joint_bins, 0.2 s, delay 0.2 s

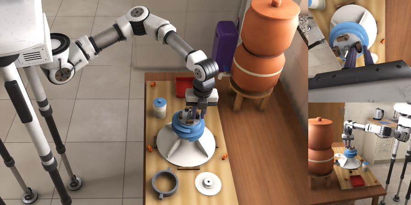R joints -18 106 93 92 74 86 -147, 717 -263 205, -1 0 -100, 96 -28 -1, 21. Torso joints 624. Camera 326 -967 1078, 20 67 -72, 96 -29 1

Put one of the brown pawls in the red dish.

128 128 128 128 128 128 128 21 128
